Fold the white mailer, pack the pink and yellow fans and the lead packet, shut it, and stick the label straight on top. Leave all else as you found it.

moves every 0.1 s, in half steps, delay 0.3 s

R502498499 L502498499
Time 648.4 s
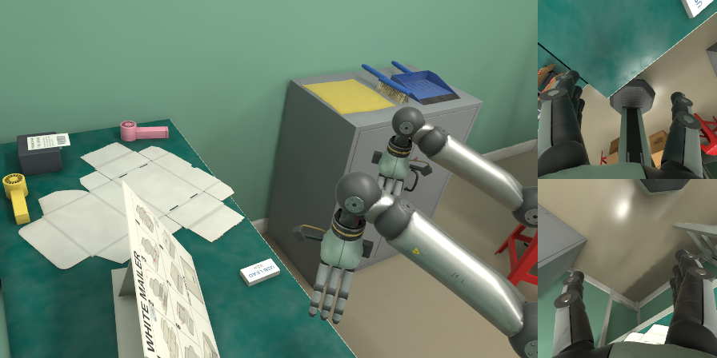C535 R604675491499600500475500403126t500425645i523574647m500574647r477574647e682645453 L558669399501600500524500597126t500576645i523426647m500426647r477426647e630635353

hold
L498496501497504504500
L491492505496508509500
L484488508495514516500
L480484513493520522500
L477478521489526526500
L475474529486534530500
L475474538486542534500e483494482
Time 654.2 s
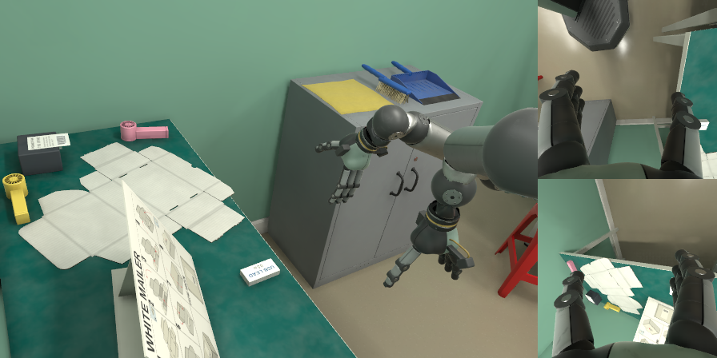C535 R560654481460585535540550423126t500425645i523574647m500574647r477574647e666635477 L606666410506600502406507466126t500576645i523426647m500426647r477426647e586554348

R482534483534448491500e475446559
R490548490526452489500e474444553
R496558493516458487500e474446545
R501566493509464486500e472444537
R503566496499470485500e471444531
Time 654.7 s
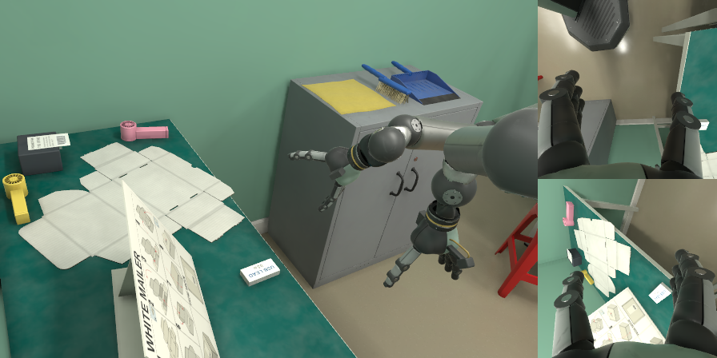C535 R548657473443573538568567472126t500425645i523574647m500574647r477574647e658622493 L606666410506600502406507466126t500576645i523426647m500426647r477426647e586554348

R502564499490474485500e470442525
R501554497482480487500e473444521
R501542497476484488500e473446517
R505534504475484486500e474446516
R509528513480484483500e472446511
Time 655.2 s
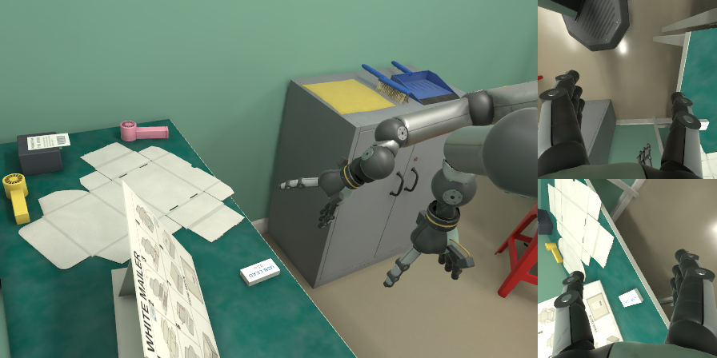C535 R547675472443579523581559500126t500425645i523574647m500574647r477574647e651607504 L606666410506600502406507466126t500576645i523426647m500426647r477426647e586554348

R518526525488482477500e470448503
R529522537496476471500e466450495
R537516553505470466500e462446488
R540504567508470464500e458446481
R540488576511474465500e462448479
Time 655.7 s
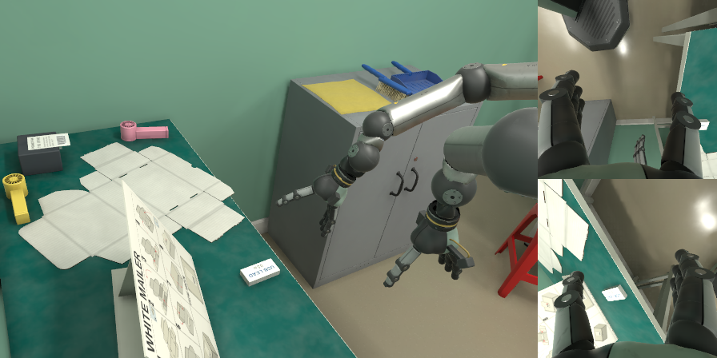C535 R549685475453589500588547503126t500425645i523574647m500574647r477574647e645592508 L606666411506600502406507466126t500576645i523426647m500426647r477426647e586554348

R539474579510478468500e464452478
R536462576507484471500e469454480
R529452571507490474500e473458476
R524446567506494477500e474462473
R519446553504496482500e476468476
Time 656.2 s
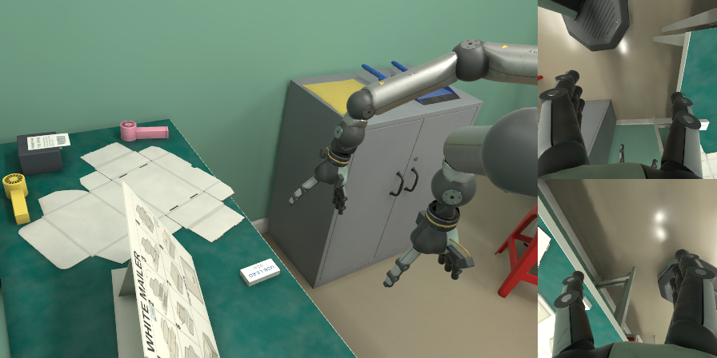C535 R560686493483599498594517528126t500425645i523574647m500574647r477574647e637578506 L606666411506600502406507466126t500576645i523426647m500426647r477426647e586554348

R518448547504498486500e480472483
R514454535503500489500e483478482
R510460527502500492500
R508470519502500495500
R508480511
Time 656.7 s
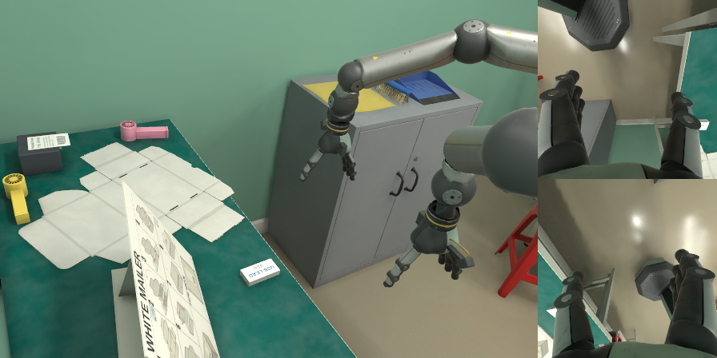C535 R566672511502600502594498534126t500425645i523574647m500574647r477574647e632567503 L606666411506600502406507466126t500576645i523426647m500426647r477426647e586554348

hold
R504496500
hold
hold
hold
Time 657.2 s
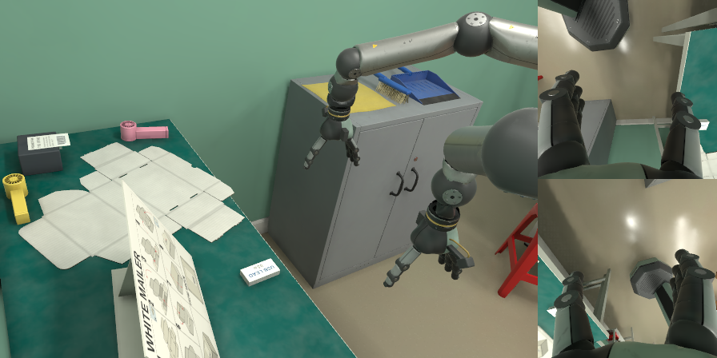C535 R568666516506600502594494534126t500425645i523574647m500574647r477574647e631563502 L606666411506600502406507466126t500576645i523426647m500426647r477426647e586554348

hold
R503496496
R506494494
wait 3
R503496496 L501498497
Re491504491 Le503500501
